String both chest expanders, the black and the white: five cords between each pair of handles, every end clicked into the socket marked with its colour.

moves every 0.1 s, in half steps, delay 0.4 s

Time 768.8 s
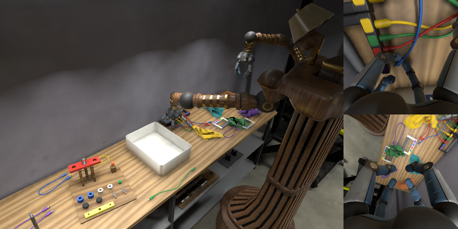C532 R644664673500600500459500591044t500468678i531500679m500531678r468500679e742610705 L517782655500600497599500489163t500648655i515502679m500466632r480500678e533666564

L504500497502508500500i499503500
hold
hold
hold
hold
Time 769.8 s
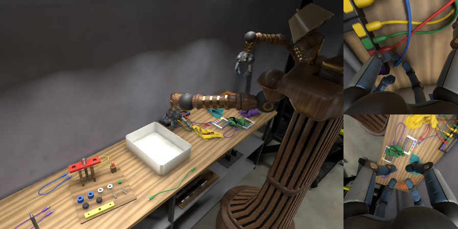C532 R644664673500600500459500591044t500468678i531500679m500531678r468500679e742610705 L517782654500600500597500477163t500648655i520500679m500466632r480500678e532667560

L500496500500486500500
L498496500498484502500
L498498500498488502500e506500515
L500500500500492500500
hold
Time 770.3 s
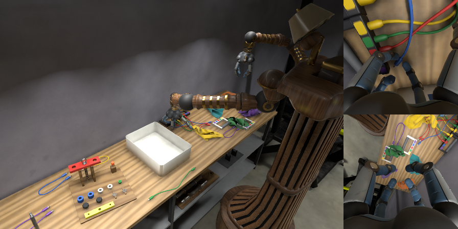C532 R644664673500600500459500591044t500468678i531500679m500531678r468500679e742610705 L517782654501600500598499481163t500648655i520500679m500466632r480500678e532667560

L502498498500498500500
Li500500501
hold
L502498500
hold
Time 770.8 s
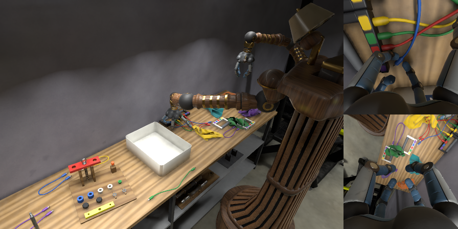C532 R644664673500600500459500591044t500468678i531500679m500531678r468500679e742610705 L516782654500600499599500490163t500648655i520500679m500466632r480500678e533667561

Li501499500
hold
Li502499500
Li503499500
Li502500500r508500499
Li492500499r512500496
Li488501496r513500495
Li488501496r514500493
Li486501493r515499491
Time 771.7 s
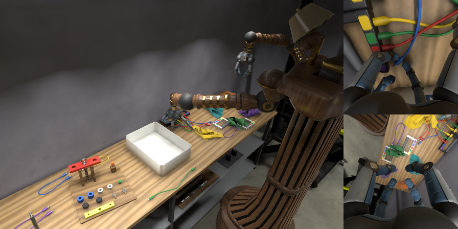C532 R644664673500600500459500591044t500468678i531500679m500531678r468500679e742610705 L516782654500600499600500490163t500648655i521499679m500466632r480500678e533667561

hold
Li486501492
hold
Lr513500492
Li486500492
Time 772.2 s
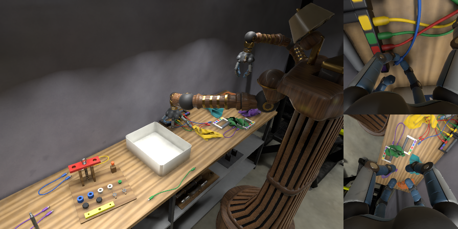C532 R644664673500600500459500591044t500468678i531500679m500531678r468500679e742610705 L516782654500600499600500490163t500648655i517500679m500466632r490500676e533667561

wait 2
L502490498
L502482498
L502478500
L502480500
hold
